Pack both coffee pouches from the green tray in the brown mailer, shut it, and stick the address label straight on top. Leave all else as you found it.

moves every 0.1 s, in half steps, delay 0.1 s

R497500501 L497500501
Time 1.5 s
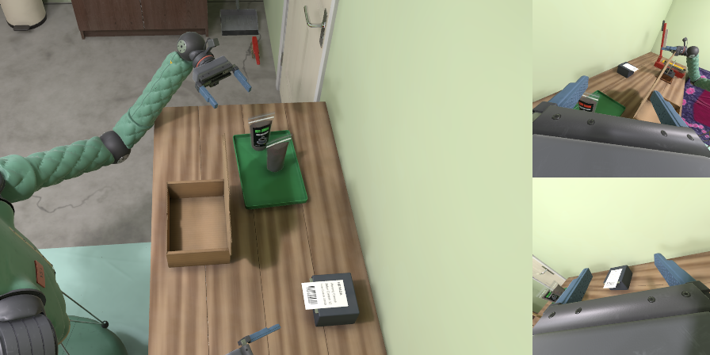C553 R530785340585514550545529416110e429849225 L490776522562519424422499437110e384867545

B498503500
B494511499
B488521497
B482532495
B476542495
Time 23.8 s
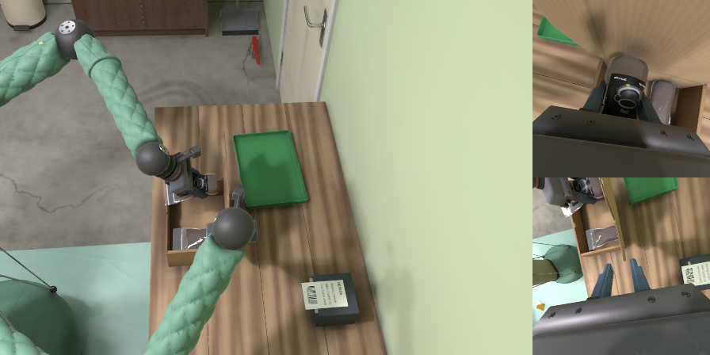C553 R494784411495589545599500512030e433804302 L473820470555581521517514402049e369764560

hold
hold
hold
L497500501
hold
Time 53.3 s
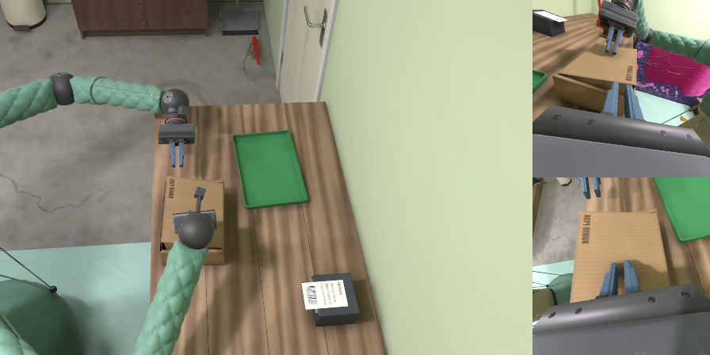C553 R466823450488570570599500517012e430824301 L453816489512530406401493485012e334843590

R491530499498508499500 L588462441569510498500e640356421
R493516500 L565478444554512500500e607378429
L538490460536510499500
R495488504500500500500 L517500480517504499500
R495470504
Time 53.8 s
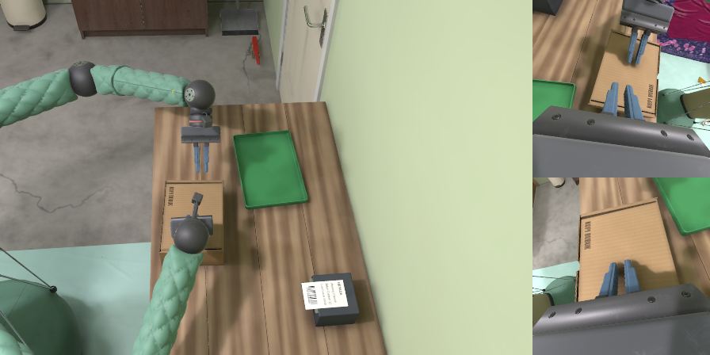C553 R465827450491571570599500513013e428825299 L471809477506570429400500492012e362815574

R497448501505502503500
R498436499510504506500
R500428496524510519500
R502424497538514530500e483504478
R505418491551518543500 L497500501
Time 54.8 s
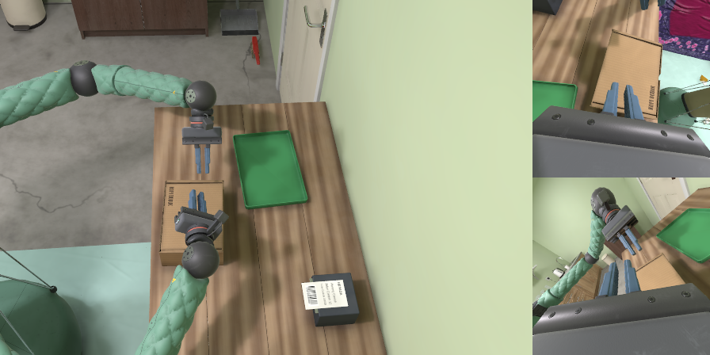C553 R471790447488509599584554506014e421829290 L471809477506571429400500491012e364813573

R603448488533542572500
R616478482529540576500
R618510476522536575500
R611530472517532571500
R583534471512528554500
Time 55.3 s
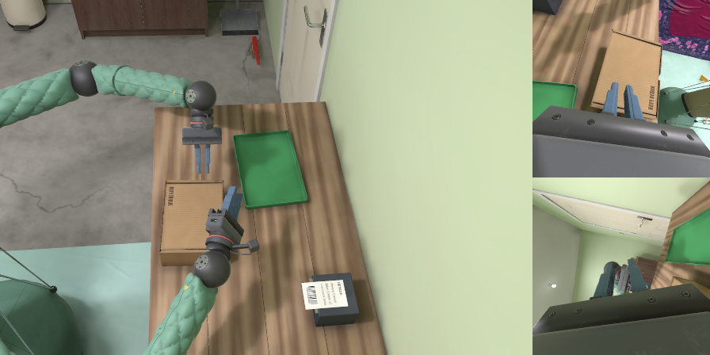C553 R499783443525487596536593503024e420825288 L471809477506571429400500491012e364813573

R553530474508522533500
R540528477504520524500
R534528479502518520500
R529522480502518515500
R523520481503514514500
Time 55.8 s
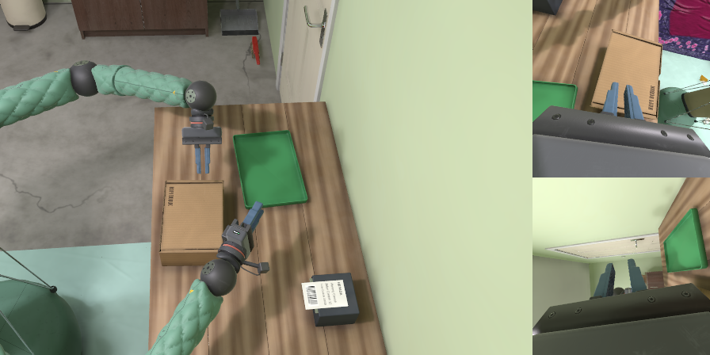C553 R513790436545491589509599505024e418811284 L471809477506570429400500491012e364813573

R519518484503512511500
R520520482503514511500
R517520480501516510500
R515520476498518508500
R514524473496518507500e498466499
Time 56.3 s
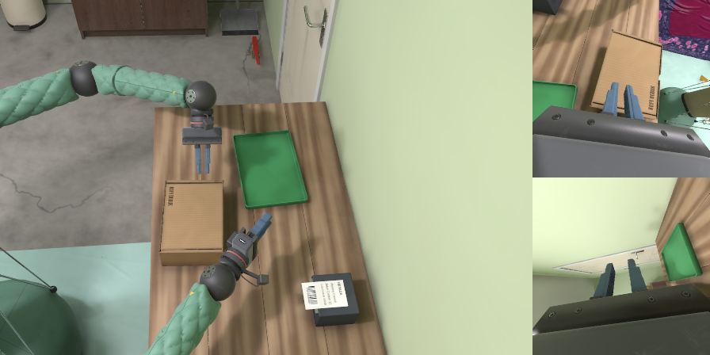C553 R519795431556494582500600507024e417799282 L471809477506570429400500491012e364813573

R514526473496518507500
R521540461496528510500e498488499
R531554437494544510500e497490498
R533576415489556514500
R530582401486562515500
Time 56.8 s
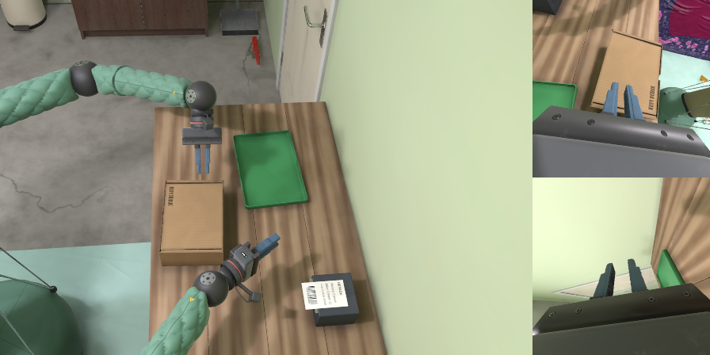C553 R525806420577502564494600504024e415793279 L471809477506570429400500491012e364813573

R525586398483564516500
R522582403483560516500
R517568419487550513500
R511546443492536509500e517492518
R505526468497522505500e517494518
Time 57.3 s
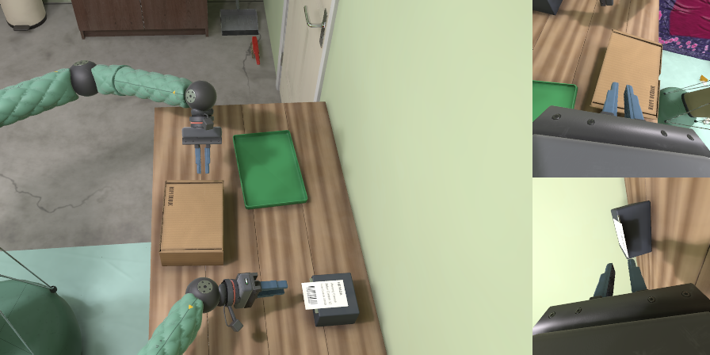C553 R531826396596519519481598497024e414794278 L471809477506571429400500491012e364813573

R500508488499510502500
hold
hold
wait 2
R497498501
R499496502
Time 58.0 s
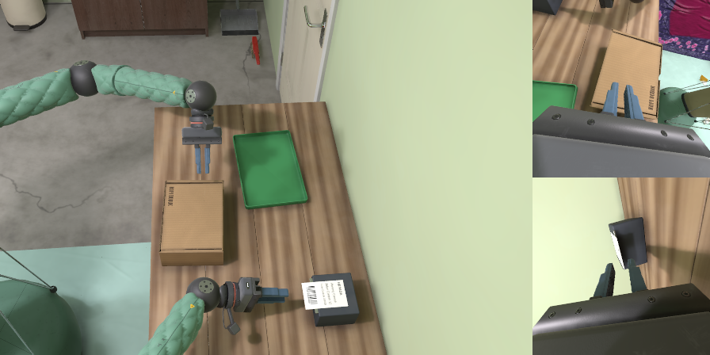C553 R532828393597521512479598498024e415793280 L471809477506570429400500491012e364813573

hold
hold
hold
R511502502
R525506501
R537508504
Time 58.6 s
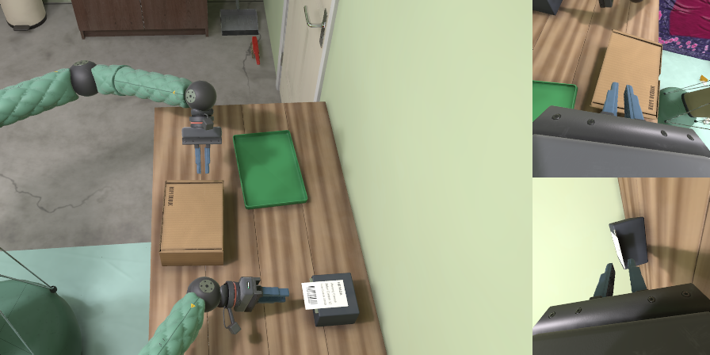C553 R533828393597521512479598498024e415793280 L471809477506571429400500491012e364813573

R544508506
R541508506
R535508505
R527504505e522494525
R521502504e520492524
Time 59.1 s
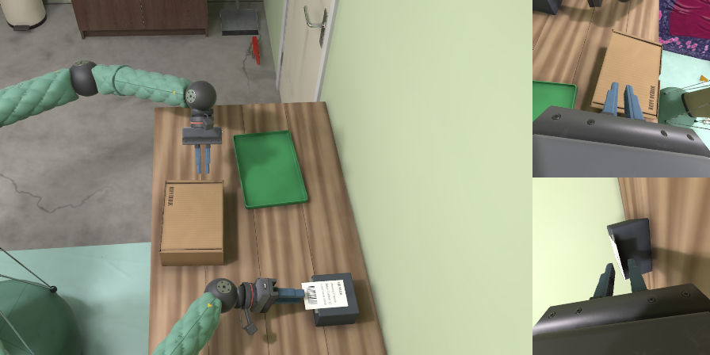C553 R544830394597521512479598498024e420793285 L471809477506571429400500491012e364813573

R511500502
hold
hold
R497500501500502500493
hold
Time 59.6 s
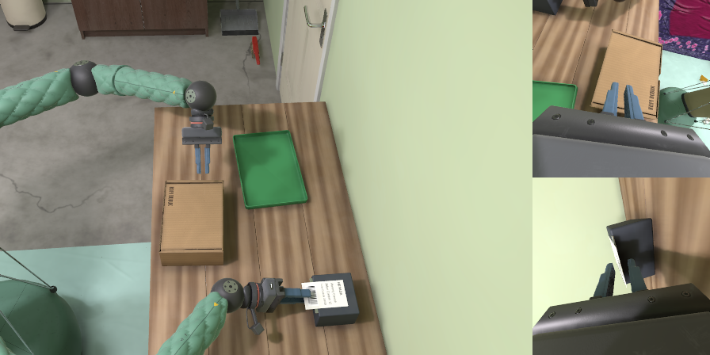C553 R547831395597521512479598498024e422792287 L471809477506571429400500491012e364813573

R496500502500500500500
R497498501500500500493
R497498501
R497498501500500500497
hold
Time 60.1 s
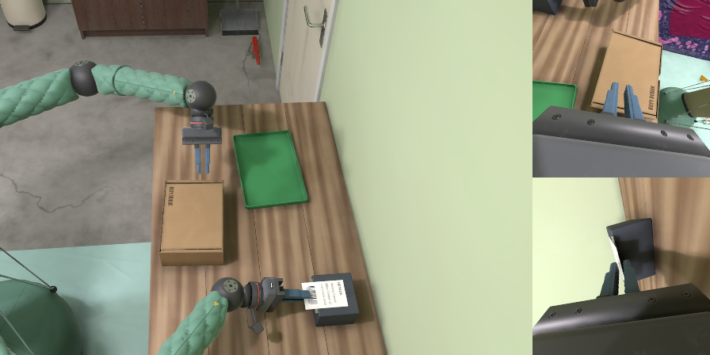C553 R547831395597521512479598498005e422792287 L471809477506571429400500491012e364813573

R497500501500500500497
hold
R497510501499500502500
R497504501
R497488501
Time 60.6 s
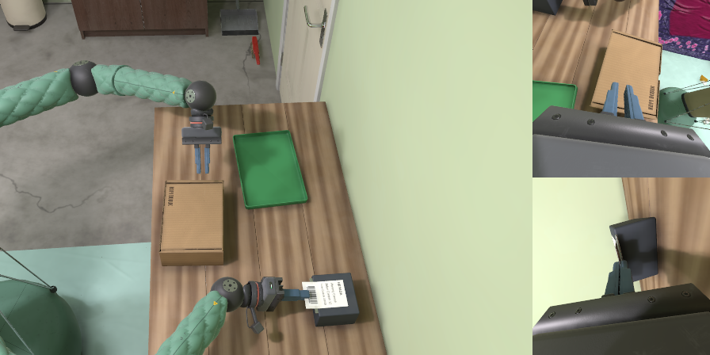C553 R547829395597519512481598498000e422792287 L471809477506570429400500491012e364813573

R497470501
R495448501
R486442508
R471446517
R454452528499500502500e505482508
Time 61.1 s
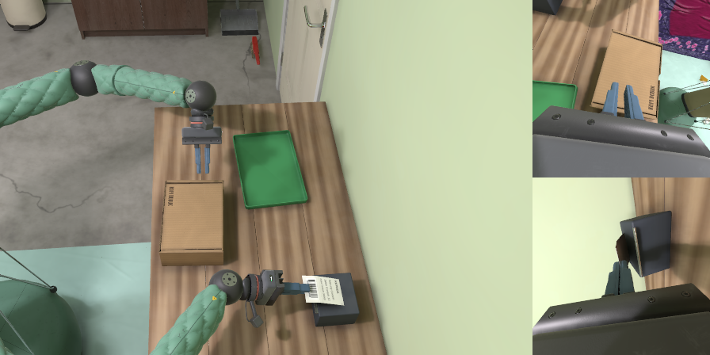C553 R546820396597521512479598498000e421790286 L471809477506571429400500491012e364813573

R441458539500502504500e507476511
R429462548e509478512
R425468550501502503500
R425474550499502502500
R421484553498502503500
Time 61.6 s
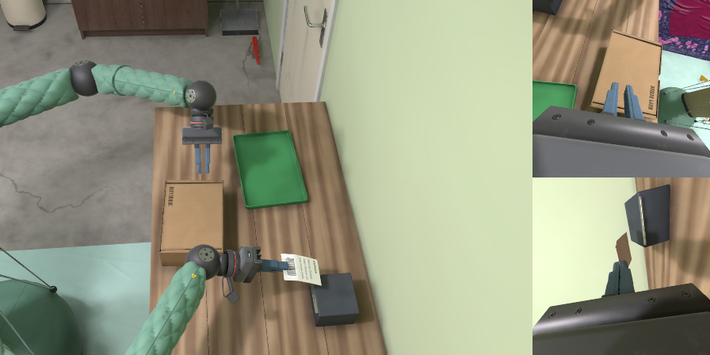C553 R529810406597523510477597498000e421785287 L471809477506570429400500491012e364813573

R417490555500502504500e521486527
R413492557e524482533
R409494561500502504500e528480538
R406496562e531482545
R406498562500502504500e533476550
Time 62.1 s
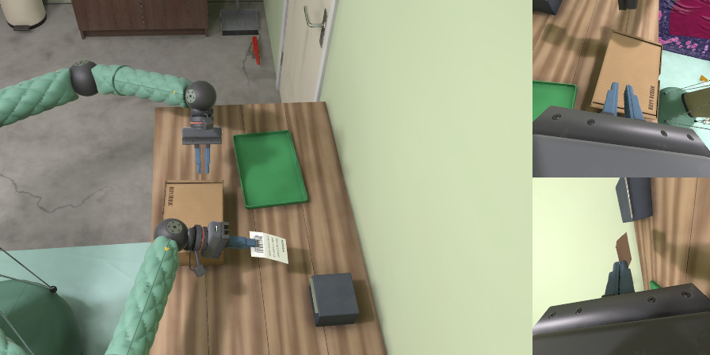C553 R508807421596527509473596498000e425782293 L471809477506570429400500491012e364813573

R405502564500502504500e537478555
R405502564500502504500e539478563
R405504564500502504500e540478569
R406504562500502504500e540478576
R406504562500502504500e540478583
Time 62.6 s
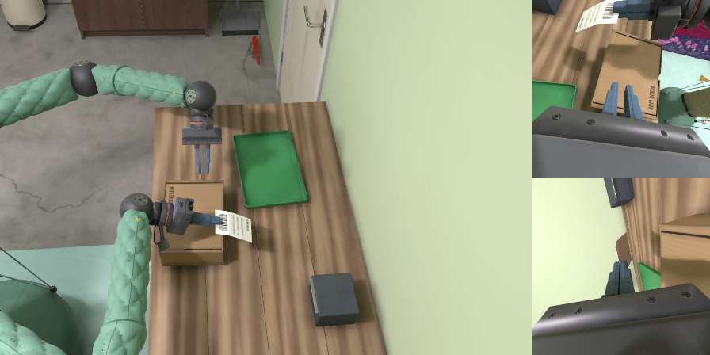C553 R483808437595531507469595498000e434776307 L471809477506570429400500491012e364813573

R406504562e540478592
R406506562500502504500e539480597
R417504555e534484591
R440504541e524490568
R464502525499502502500
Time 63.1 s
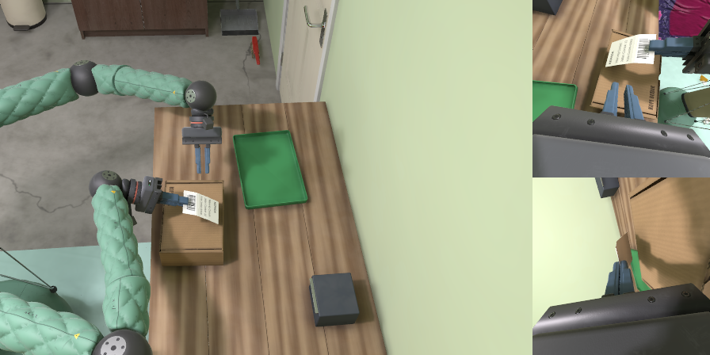C553 R461809452594534506467594498000e443770328 L471809477506570429400500491012e364813573

R483502508
hold
hold
hold
L499510486500502500500
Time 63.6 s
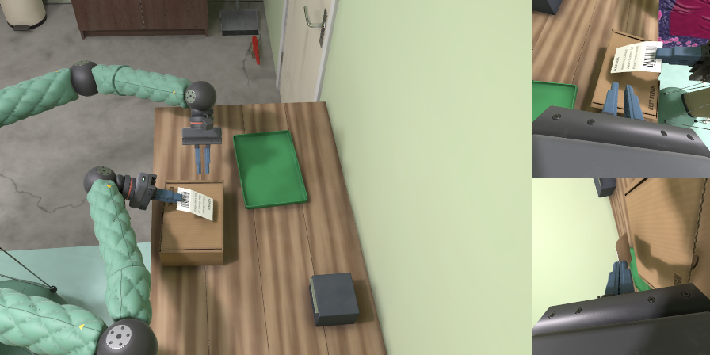C553 R458809454594534505466594498000e445769334 L471809476506571429400500491012e364813573

R496502502 L503520469
R497516501500498500500 L507536443502502501500
R496532502 L507546427500502500500
R490544501 L508552418500504500500
R480548502e510522518 L509550428
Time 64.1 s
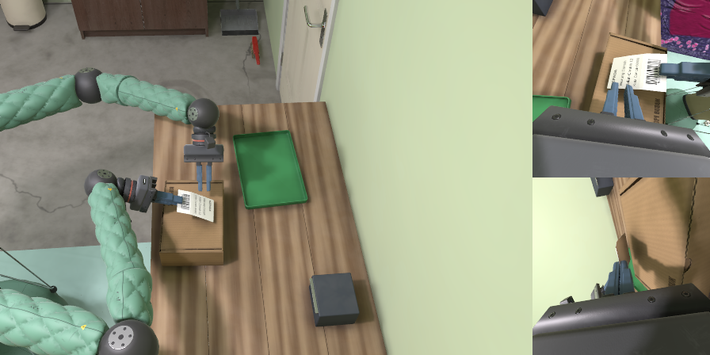C553 R458813454594535506466594498000e445771334 L473817464504571429400500493012e368816568

R478546501e509520515 L506544448
R481540500e508518514 L502540471
R487534502 L498536492
R490528501500500500512 L497532498
R495516501 L497518501
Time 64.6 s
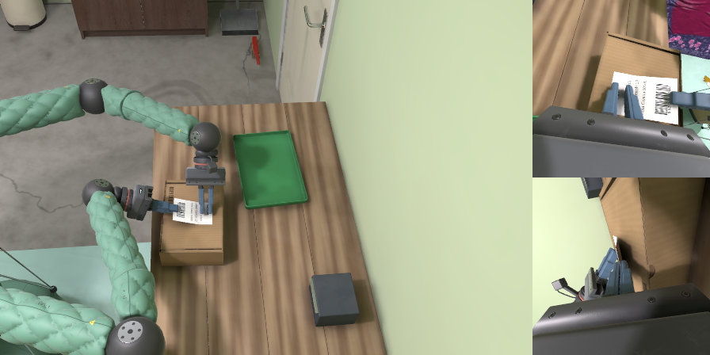C553 R454824454594534506466594498000e448776338 L474827454504571429400500494012e372822561

R496506500
L497514501502502501500
R496500500
R486494501
R471488498
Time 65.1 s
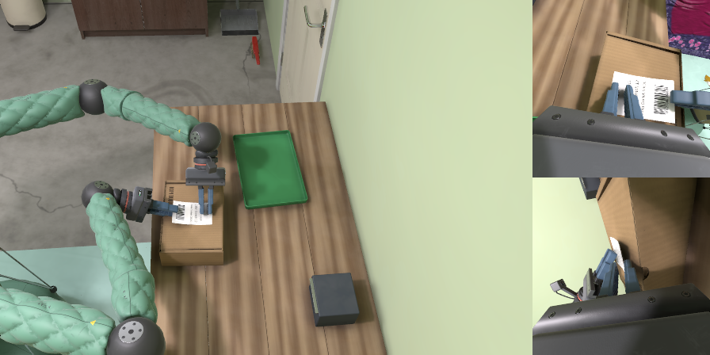C553 R453825454594534506466594498012e448777338 L474827454504570429400501495012e372822561

R462482493
R463474484501500503500e495484492 L497512501
R488462462499498509500e478480444 L494498499
R518452440499496513500e458480392 L484484500
R538446422498496518500 L457484497
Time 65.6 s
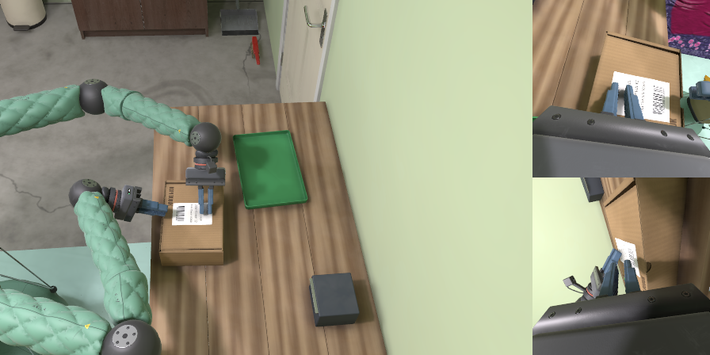C553 R448819448592538507462592497012e446774335 L474827454504571429400500495012e372822561

R542442420498496518500 L434492497
R543444426498496518500 L448516501
R545446427498496518500 L477528503
R548444422498498518500e433510398 L495524501
R546446420498498518540e437510412 L497512498
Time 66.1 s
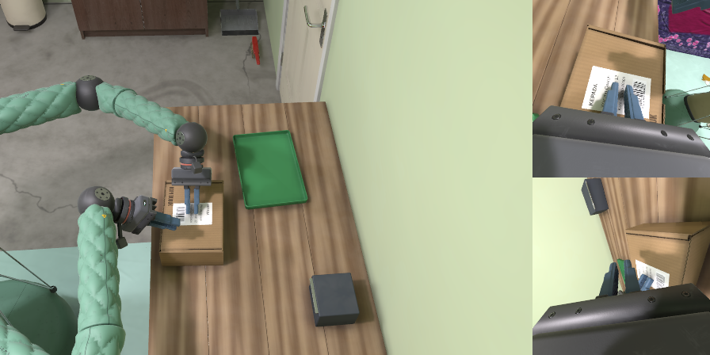C553 R460804428584553509447585494012e430774301 L464827454504571429400501495012e367824567

R544446424497496520540e441512424 L494498499
R544446424497496520540 L485484498
R544442421497496517540 L457484497
R539446425498496515540 L436494498
R530456443497498512540 L449516499
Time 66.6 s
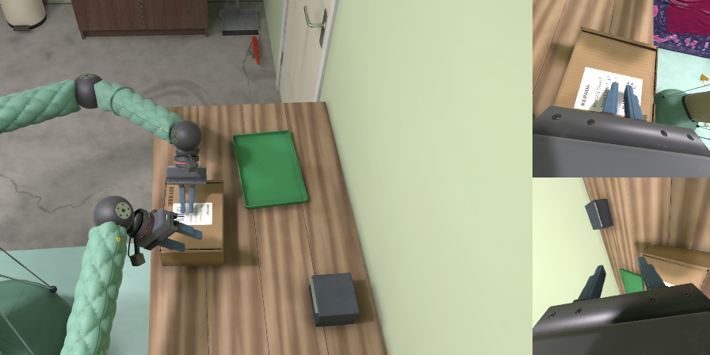C553 R472790408574566511434575491069e414778281 L459825453504571430400500495012e366823569

R521470461499500509531 L476528502
R510488483500500504500 L495524501
L499512502
L499498502
L499480502
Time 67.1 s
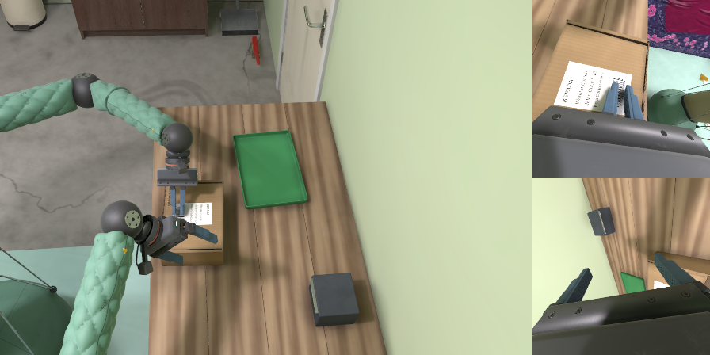C553 R476785400570571511430571490110e410780277 L454828453504570429400500495012e362826572

L498458503
L494442510500500500540
L489438529500500500540
L488436551500500500540
L486432573500500500540
